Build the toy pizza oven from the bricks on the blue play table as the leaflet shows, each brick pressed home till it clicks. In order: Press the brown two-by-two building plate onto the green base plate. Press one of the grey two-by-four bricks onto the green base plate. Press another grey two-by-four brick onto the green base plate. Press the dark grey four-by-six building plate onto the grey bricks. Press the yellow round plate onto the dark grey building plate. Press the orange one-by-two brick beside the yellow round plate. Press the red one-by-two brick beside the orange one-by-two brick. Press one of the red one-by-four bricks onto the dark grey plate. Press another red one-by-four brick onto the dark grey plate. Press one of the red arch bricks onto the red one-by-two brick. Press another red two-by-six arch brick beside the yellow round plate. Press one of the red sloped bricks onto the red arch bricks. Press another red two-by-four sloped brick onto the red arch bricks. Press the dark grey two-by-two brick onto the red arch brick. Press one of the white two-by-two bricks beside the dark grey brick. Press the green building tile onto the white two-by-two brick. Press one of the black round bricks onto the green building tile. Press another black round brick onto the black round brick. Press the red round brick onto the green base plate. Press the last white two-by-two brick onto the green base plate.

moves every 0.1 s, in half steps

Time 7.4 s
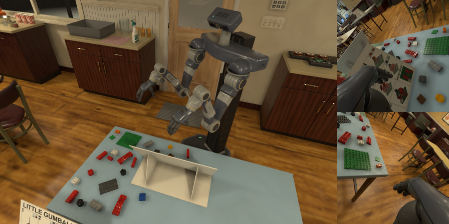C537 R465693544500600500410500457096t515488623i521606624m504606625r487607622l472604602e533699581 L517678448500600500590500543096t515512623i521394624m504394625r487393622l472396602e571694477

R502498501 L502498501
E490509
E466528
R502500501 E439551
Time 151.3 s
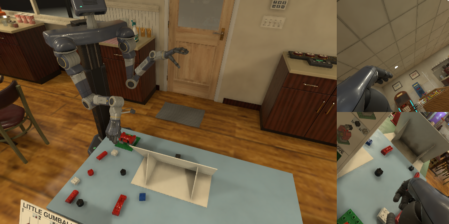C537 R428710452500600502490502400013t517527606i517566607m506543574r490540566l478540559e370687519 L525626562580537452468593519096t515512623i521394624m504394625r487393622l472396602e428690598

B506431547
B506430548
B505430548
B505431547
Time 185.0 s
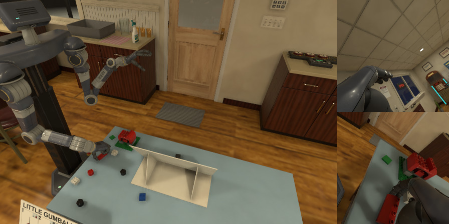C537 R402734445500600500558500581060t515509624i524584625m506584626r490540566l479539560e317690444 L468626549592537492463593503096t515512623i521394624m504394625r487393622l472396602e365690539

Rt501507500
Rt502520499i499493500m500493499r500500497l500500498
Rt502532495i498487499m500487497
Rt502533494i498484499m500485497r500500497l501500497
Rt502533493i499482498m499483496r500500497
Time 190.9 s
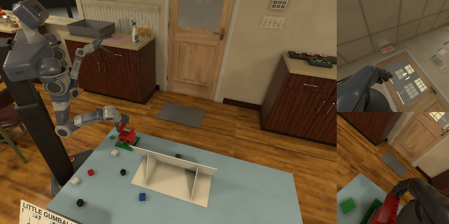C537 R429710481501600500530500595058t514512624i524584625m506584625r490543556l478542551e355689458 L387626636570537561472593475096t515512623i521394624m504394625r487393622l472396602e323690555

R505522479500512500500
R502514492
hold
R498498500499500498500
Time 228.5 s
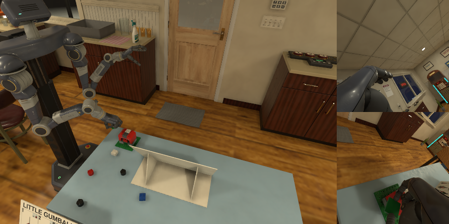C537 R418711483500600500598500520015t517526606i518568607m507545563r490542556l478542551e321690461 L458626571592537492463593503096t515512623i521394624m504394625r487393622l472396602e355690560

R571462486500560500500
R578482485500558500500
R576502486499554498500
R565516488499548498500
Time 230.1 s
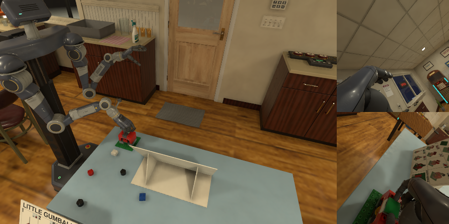C537 R438715479501600505593501464015t517526606i518568607m507545563r490543556l478542551e341686463 L458626571592537492463593503096t515512623i521394624m504394625r487393622l472396602e355690560

R497504499
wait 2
R497506499
R497508499
R497512499
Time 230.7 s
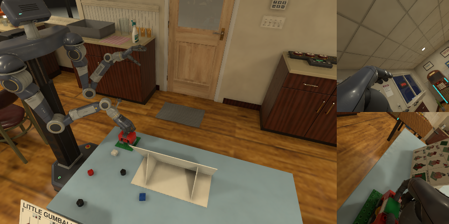C537 R438716479501600505593501464016t517526606i518568607m507545563r490543556l478542551e341686463 L458626571592537492463593503096t515512623i521394624m504394625r487393622l472396602e355690560

R497514499
R497514499
hold
hold
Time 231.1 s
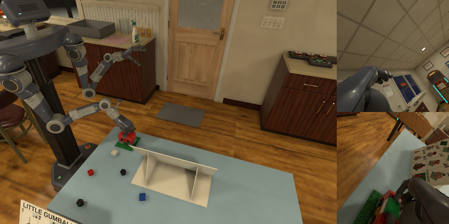C537 R438716479501600506593501463016t517526606i518568606m507545563r490543556l478542551e341686463 L457626571592537492463593503096t515512623i521394624m504394625r487393622l472396602e355690560

R497506499t500505499i500495499
R497500499t500501500i500499500
Rt500498500i500501500
R497498499t500497500i500503500
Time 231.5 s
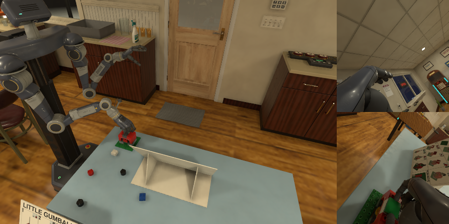C537 R438716479501600505593501463017t517525606i517569606m507545563r490543556l478542551e341686463 L458626571592538492463593503096t515512623i521394624m504394625r487393622l472396602e355690560

R496488500t500496500i500504500
R497480499t500504499i500498500m500499511r500497510l501497509
R499486498498500501500t501514496i502488496m500499509r500498508l501498507
R501494497496500500500t502522492i503480492m500500504r500499503l500499503
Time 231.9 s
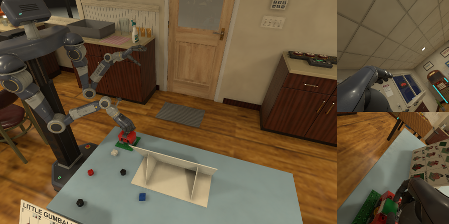C537 R438713479500600505593502463013t518528605i518567606m507543571r490540563l479539557e342685463 L458626571592537492463593503096t515512623i521394624m504394625r487393622l472396602e355690560

Rt499499501i499501501m499500504r500500503l500500503
R500498500496500500500t500500501i500499502m500500501r500500501l500500501
R500498500494500499500t499489505i498510506m500500503r500499503l501499502
R498498501494500499500m500500501r500500502l500500501
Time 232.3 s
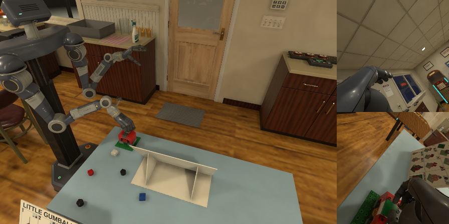C537 R439713479501600501593500464007t518531605i518563607m507544573r490540565l479539559e342685463 L458626571592537492463593503096t515512623i521394624m504394625r487393622l472396602e355690560

hold
hold
hold
Rt500505500i500495500
hold
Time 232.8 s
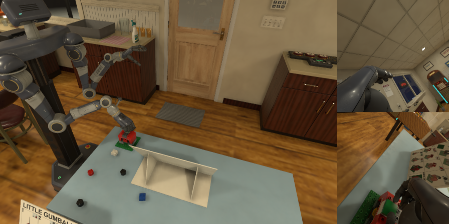C537 R439713479500600500593500463009t517530606i518564608m506543574r490540566l478539559e342685464 L458626571592538492463593503096t515512623i521394624m504394625r487393622l472396602e355690560

Ri501495500
hold
Rt500499500i500499500
Rt501502498i501495497m500500499r500500499l501500499
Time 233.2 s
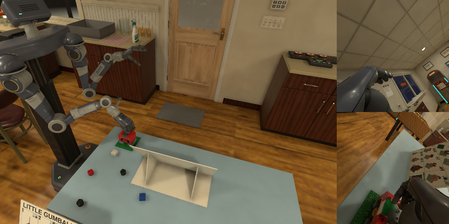C537 R439713479500600500593500463005t517532606i518561608m506543574r490540566l478539559e342685464 L458626571592537492463593503096t515512623i521394624m504394625r487393622l472396602e355690560

Rt500501500i500499500m500500501r500500499l501500500
Rt500504498i500495498m500500499l500500499
R497502499t500501501i500499501m500500501r500500501l500500501
R497506499t500503501i500497501
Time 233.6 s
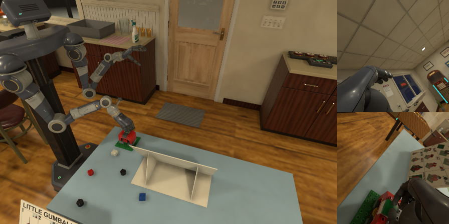C537 R439714479500600500593500463000t518535605i519557607m506543574r490540566l479539559e342685463 L458626571592537492463593503096t515512623i521394624m504394625r487393622l472396602e355690560

R497508499t500500501i500500501
R497510499t501508496i502492496m500500498r500500498l500500498
R497514499t502516490i503485490m500500497r500500497
R497518499t502516490i503485491m500500497l501500497
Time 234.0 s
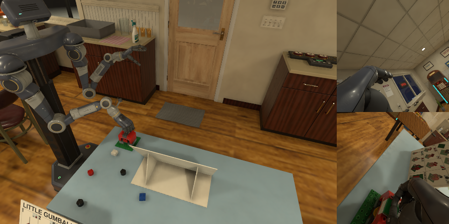C537 R439715479501600500593499463000t518541603i520552604m506543572r490540564l479539558e342685463 L458626571592537492463593503096t515512623i521394624m504394625r487393622l472396602e355690560

R497518499t501510495i501491496m500500497r500500497l501501497
R496522498t501509496i501492497m500500497r500500497
R496526498t501507497i501494498m500500497r500500497l500500498
R496530498t500506498i500495499m500500497r500500497l500500498
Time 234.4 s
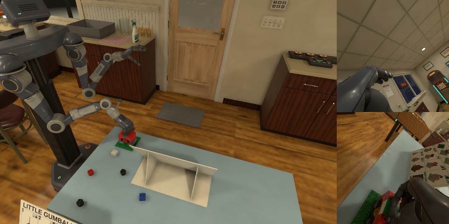C537 R439716479503600500593498463000t518540603i520551604m506543568r490540561l479540555e341685463 L457625571592537492463593503096t515512623i521394624m504394625r487393622l472396602e355690560

R494532499t500504499i500497500m500500497l500500498
R494532499t500504500i500498501m500500497r500501497l500501498
Rm500500497l500501498
Rm500501498r500501498l500501498
R494532499t500505500i500497501m500501498r499501498
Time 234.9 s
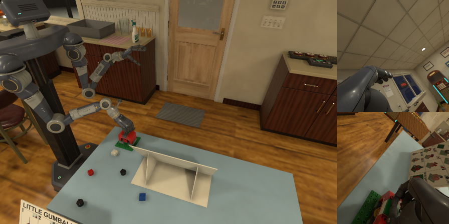C537 R439716479503600500593497463000t518540603i520551603m506544564r490541557l478541552e341686463 L457625571592537492463593503096t515512623i521394624m504394625r487393622l472396602e355690560

R494520499t500504500i500498501m500501500r499501499
R494500499t500499502i499503503m500499504r500500503l501499503
R495478496t499493503i498509503m500498508r500499504l500499504
R496458490t499491504i498510503m500499508r500499508l500498507
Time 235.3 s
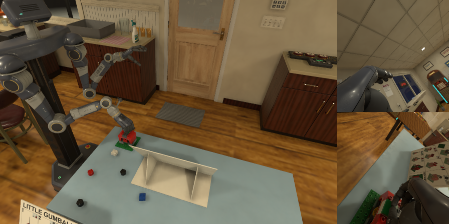C537 R439713478500600500593500463000t518537605i519557607m506542569r490541560l479540555e342685463 L458626571592538492462593503096t515512623i521394624m504394625r487393622l472396602e355690560

R497454469t499491502i498510502m500500504r500499506l500499505
R498468436t500492501i499508501m500500502l501499504
R499486411m500500502r500500502
R500502398m500501503
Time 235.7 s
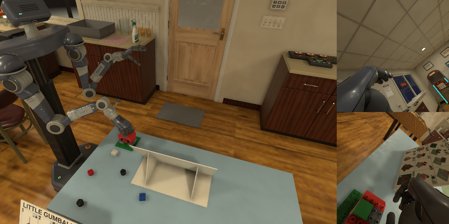C537 R439707466500600500593500463011t517528607i517566608m507543572r490540565l479539559e342685461 L458625571592537492463593503096t515512623i521394624m504394625r487393622l472396602e355690560

R499516397
R499528400
R501534403500500500500
R501536403
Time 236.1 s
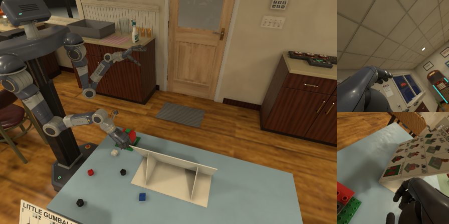C537 R439713444500600500593500464013t517527607i517567608m507544575r490540566l479539560e340686457 L458626571592537492463593503096t515512623i521394624m504394625r487393622l472396602e355690560

R499538404
R499540404
R501540410
R500542420
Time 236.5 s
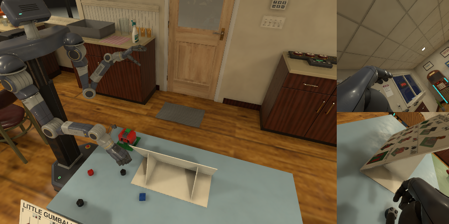C537 R440723421500600500593500464013t517527607i517567608m507544575r490540566l479539560e341685453 L458626570592537492463593503096t515512623i521394624m504394625r487393622l472396602e355690560

R498542440
R498538466
R499526487
R499510498
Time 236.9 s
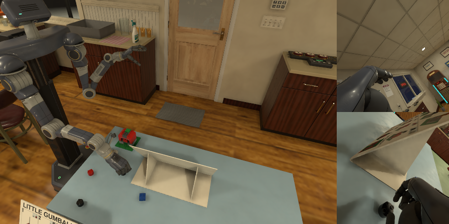C537 R440730414500600500593500464013t517527607i517567608m507544575r490540566l479539560e342684450 L458626570592537492463593503096t515512623i521394624m504394625r487393622l472396602e355690560

hold
hold
hold
R497506499
R497514499
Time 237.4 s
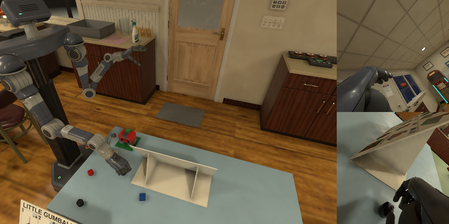C537 R440731414500600500593500464013t517527607i517567608m507544575r490540566l479539560e342684450 L458626570592537492463593503096t515512623i521394624m504394625r487393622l472396602e355690560

R498516501
R498512501
R498506501
hold
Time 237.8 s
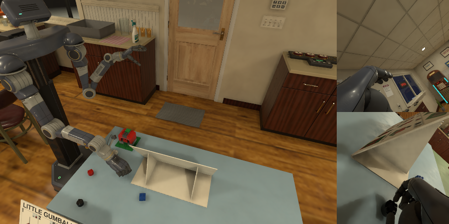C537 R439734414500600500593500463013t517527607i517567608m507544575r490540566l479539560e342684450 L458626570592537492463593503096t515512623i521394624m504394625r487393622l472396602e355690560

hold
Rt500505500i500496500
Ri500495500
Ri501495500
Rt500500499
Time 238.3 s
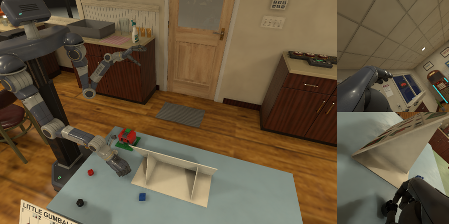C537 R440734414500600500593500463008t517531607i518563608m507544575r490540566l479539560e342684450 L458626570592537492463593503096t515512623i521394624m504394625r487393622l472396602e355690560

Rt500500498i500498498m500500499r500500499
Rt500503497i500496497m500500497r500500497l500500498
Rt500502499i500498499l501500497
Rt500503499i500497499m500500497r500500497
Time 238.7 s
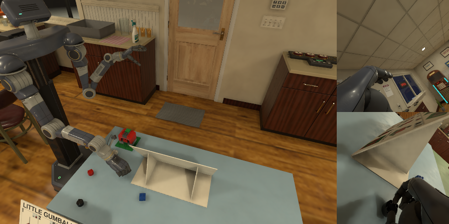C537 R440734414500600500593500463008t517531606i518563607m507544572r490540564l479539558e342684450 L458626570592537492463593503096t515512623i521394624m504394625r487393622l472396602e355690560

Rm500500497r500500497l501500497
Ri501496499m500500497r500500497
Rm500500497r500500497
R498496501m500500497r500501498l500501498
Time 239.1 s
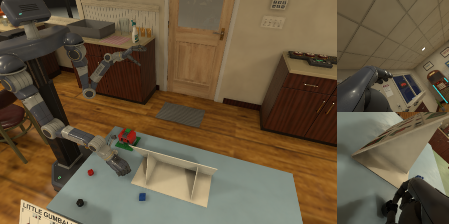C537 R440734414500600500593500463007t517531606i518562608m507544569r490540560l479539555e342684450 L458626570592537492463593503096t515512623i521394624m504394625r487393622l472396602e355690560

R496478509
R496458524m500501498r500501499
R496448550
R493446575500498500500r499501499l500501499
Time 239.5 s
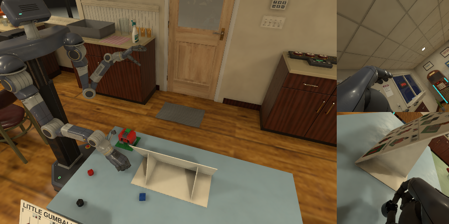C537 R439728418500600500593500463008t517531606i518562608m507544566r490541559l479540554e341685452 L458626570592537492463593503096t515512623i521394624m504394625r487393622l472396602e355690560

R491448591t501503499m500500499
R491452595500498500500i501495497r500501498
R492454597500498500500t501504498i501494497m500500498r500501498l500501499
R492454597500498500500t501505498m500500498
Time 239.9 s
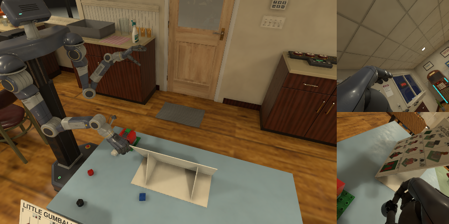C537 R438715440501600500594499465008t518531607i518562608m507545565r490542557l479541552e338687457 L458626571592537492463593503096t515512623i521394624m504394625r487393622l472396602e355690560

R490456598500498500500t501506497i501493497l500501499
R490460598500498500500t500507496i501492496r500501499
R491468595l500500499
R492480585502498499500t500508496i501491496
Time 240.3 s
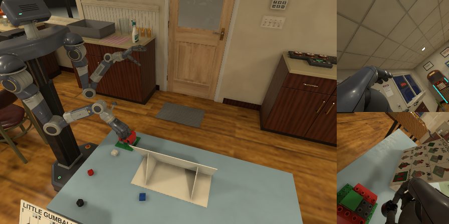C537 R436707462501600499594499466008t518531607i518562608m507545563r490543556l478542551e339686460 L458626571592537492463593503096t515512623i521394624m504394625r487393622l472396602e355690560

R493500561m500500499
R495516534
R498514513t500507497i501492496
Rt500504498i501495497
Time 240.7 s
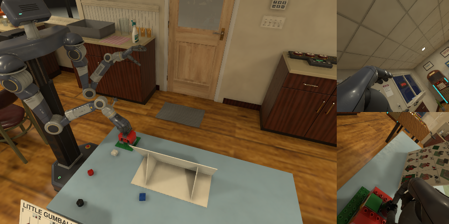C537 R435709471502600500594498466008t518531607i518562608m507545563r490543556l478542551e338687462 L458626571592538492463593503096t515512623i521394624m504394625r487393622l472396602e355690560

Rt500503499i501495498m500500501l501500501
Rm500500502r500499501
R497498499500498500500
R498502501t500504498
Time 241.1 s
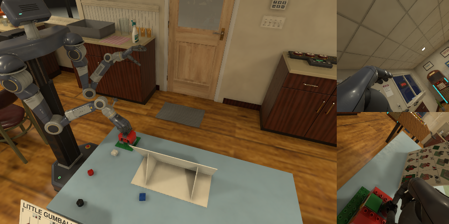C537 R435709471502600500594498467008t518530607i518562608m507545564r490543557l478541552e339687462 L458626571592537492463593503096t515512623i521394624m504394625r487393622l472396602e355690560

R498504501501498502500
R499504503
R500504500500498500500
R498506501
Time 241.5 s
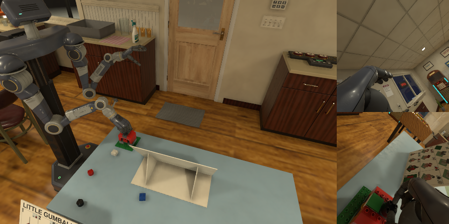C537 R436710471501600500595499468008t518530607i518562608m507545564r490542557l479541552e339686462 L458626571592538492463593503096t515512623i521394624m504394625r487393622l472396602e355690560

hold
R497502499
hold
hold
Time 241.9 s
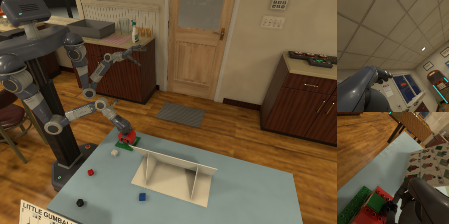C537 R436710471501600500595499469008t518530607i518562608m507545564r490542557l479541552e338687462 L458626571592537492463593503096t515512623i521394624m504394625r487393622l472396602e355690560

R500504500
R500508500
R497510499m500500501r500500501l500500501
R497514499t500505498i501494497m499500500r499500500
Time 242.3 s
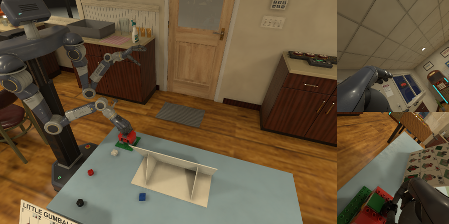C537 R436711471501600500595499469008t518531607i518562608m507545564r490542557l479541552e338687462 L457626571592537492463593503096t515512623i521394624m504394625r487393622l472396602e355690560

R497518499i501493497m500500499l500500499
R497520499t500506498r500501498
R497520499t500507498i501492496
R497524499i502491496m500500499
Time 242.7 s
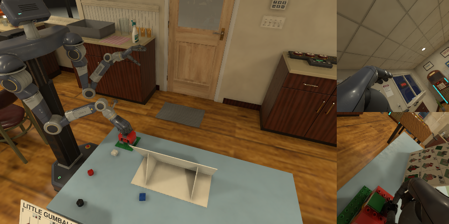C537 R436712471502600500595498469008t518531606i518562608m507545564r490543557l478541551e338687462 L457625571592537492463593503096t515512623i521394624m504394625r487393622l472396602e355690560

hold
Rt501508497
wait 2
R497510499t500504499i501495499
R497500499t499500500i500499500
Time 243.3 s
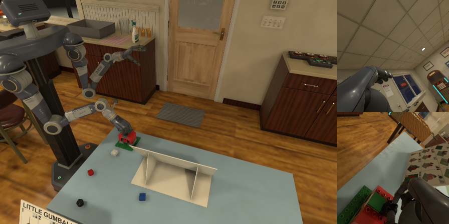C537 R436712471502600500595498469008t518531606i518562607m506545563r490543556l478541551e338687462 L457626571592537492463593503096t515512623i521394624m504394625r487393622l472396602e355690560

R498496501t500498500i500501500
R498496501t500497500i500503500
R496494500
R496490500t500499500m500499503r500499502l500499501
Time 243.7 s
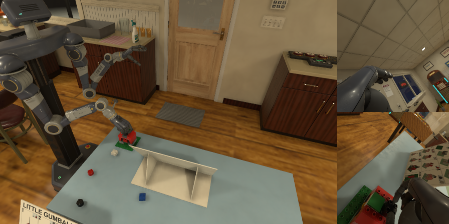C537 R436711471501600500595499469012t518528606i518565608m506545563r490543556l478541551e338687462 L458626571592537492463593503096t515512623i521394624m504394625r487393622l472396602e355690560

R496474498i499501500m500499507r500497504l500499503
R495458489t499500500i499501500m500498507r500498507l501497504
R484462458500498500500i499501500m500500506r500500504l501499505
R471478431500496500500i500501500m500500505r500500503
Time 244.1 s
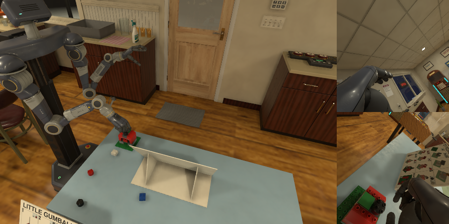C537 R433704465501600500595499470012t517528606i517566608m506543571r490541562l479539556e339686461 L458626571592538492463593503096t515512623i521394624m504394625r487393622l472396602e355690560

R462498413500496500500r500500502l500500503
R461512407500496500500
R461518407500496500500r500500502l500500502
R461520407500496500500r500500502
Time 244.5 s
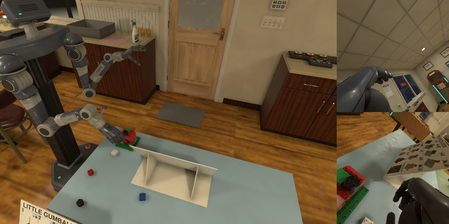C537 R425707445501600500596499473012t517528606i518566608m506543574r490541564l478539559e330689459 L458626570592537492463593503096t515512623i521394624m504394625r487393622l472396602e355690560

R461522407498496501500
R462522406498496501500
R461522407500496500500
R461522407
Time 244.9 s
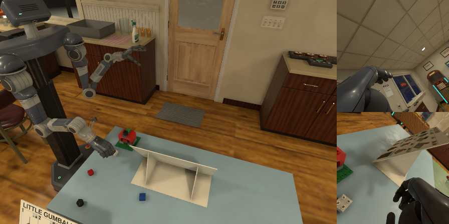C537 R417712424501600500597499476012t517528606i518566608m506543574r490541566l478539559e326689458 L458626570592537492463593503096t515512623i521394624m504394625r487393622l472396602e355690560

R462522408500496500500
R462522408
R461522407500496500500
R461522407500496500500
